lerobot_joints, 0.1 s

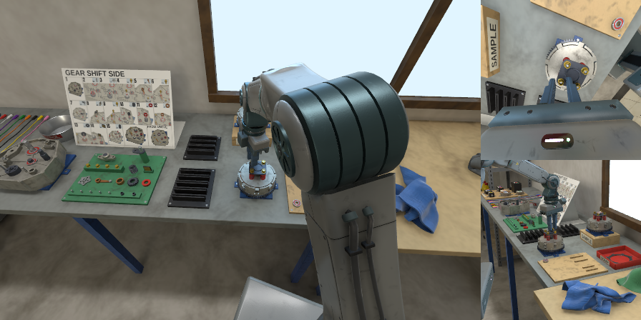R joints -57 25 -25 97 12 60 76, 462 311 117, 1 0 -100, -75 -66 -1, 21. Torso joints 424. Base. Head 21 46. Camera -1 178 617, 65 24 -72, 35 -94 0
{"j1.pos": -56.8, "j2.pos": 25.4, "j3.pos": -25.2, "j4.pos": 97.3, "j5.pos": 12.3, "j6.pos": 59.6, "j7.pos": 76.2, "grip.pos": 19, "t1.pos": 424.5, "forward.pos": 0.0, "left.pos": 0.0, "turn_left.pos": 0.0, "pan.pos": 20.5, "tilt.pos": 46.3}

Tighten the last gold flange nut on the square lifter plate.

{"j1.pos": -52.3, "j2.pos": 24.7, "j3.pos": -19.1, "j4.pos": 97.2, "j5.pos": 9.1, "j6.pos": 59.2, "j7.pos": 48.8, "grip.pos": 19, "t1.pos": 424.8, "forward.pos": 0.0, "left.pos": 0.0, "turn_left.pos": 0.0, "pan.pos": 20.4, "tilt.pos": 46.3}
